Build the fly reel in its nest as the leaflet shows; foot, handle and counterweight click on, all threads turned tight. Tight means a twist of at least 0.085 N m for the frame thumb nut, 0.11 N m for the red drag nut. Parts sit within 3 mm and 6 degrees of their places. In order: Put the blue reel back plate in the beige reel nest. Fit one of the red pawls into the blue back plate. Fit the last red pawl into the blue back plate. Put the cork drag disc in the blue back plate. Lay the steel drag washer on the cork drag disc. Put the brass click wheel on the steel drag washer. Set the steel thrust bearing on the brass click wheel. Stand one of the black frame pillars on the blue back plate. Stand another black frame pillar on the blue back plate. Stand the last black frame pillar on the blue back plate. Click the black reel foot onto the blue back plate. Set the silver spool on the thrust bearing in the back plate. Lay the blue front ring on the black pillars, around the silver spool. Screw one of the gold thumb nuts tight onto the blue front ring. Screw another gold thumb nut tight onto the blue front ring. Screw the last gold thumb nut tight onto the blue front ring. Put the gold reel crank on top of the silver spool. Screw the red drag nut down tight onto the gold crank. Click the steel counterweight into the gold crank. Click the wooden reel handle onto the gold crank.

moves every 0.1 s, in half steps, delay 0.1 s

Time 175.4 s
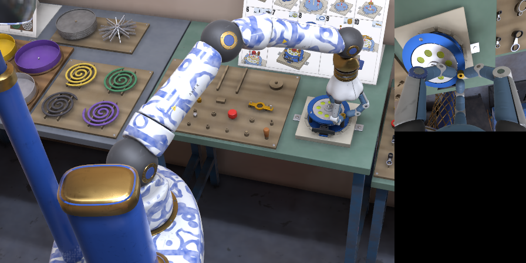C546 R563821561500600499545500411018t500483632i514508632m485508633e489731540

R500500500500380500500i500500501
R500498500500380500500
R500498498498380500500
R500500500498380498500
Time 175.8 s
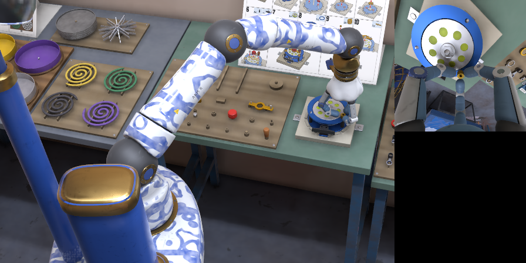C546 R563821561500600500599500488018t500483632i515508633m485508633e491728536

R500500502500380500500
R498500500500378500500
R500500500498380500500
R500498500498380500500e509496485
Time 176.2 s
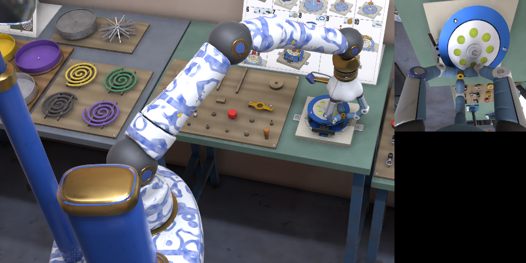C546 R563821561500600500580500560018t500483632i515508633m485508633e494726531

R500498500498382500500
R500500500500380500500
R498500500498380500500
R500500500498380500500
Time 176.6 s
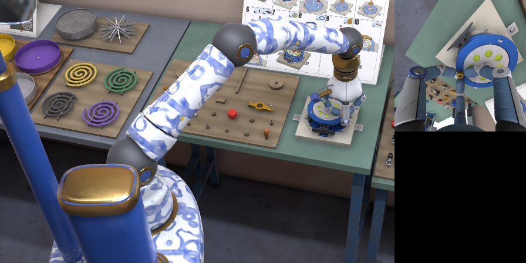C546 R563821561500600500496500600018t500483632i515508633m485508633e496725527

R500500500498380500500
R500500500500378500500
R500500500500380500500
R500498500498382500500
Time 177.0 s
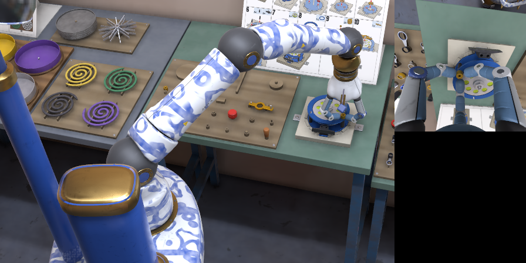C546 R563821561500600500420500560018t500483632i514508633m485508633e499725522

R500500500498380500500
R500500500500392500500t500505501i495497500m505497500
R500500500500416500500t500505501
R498500500500446498500t500505500
